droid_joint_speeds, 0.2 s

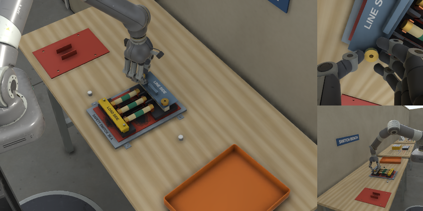R joints -58 63 -55 102 48 63 103, 584 172 953, 0 0 -100, -84 -55 0, 28, tips 0 -24 176, 30 21 178, 0 28 178, -30 20 178. Torso joints 909. Base. Camera 136 -1093 2293, 25 61 -75, 91 -42 -4

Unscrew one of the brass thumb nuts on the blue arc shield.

[0.02, -0.02, 0.03, -0.01, -0.02, -0.02, -0.08, 0.93, 0.000, 0.013, -0.010, 0.000, 0.005, -0.005, 0.000, -0.041, -0.004, 0.000, -0.010, -0.005, 0.000, 0.000, 0.000, 0.00]
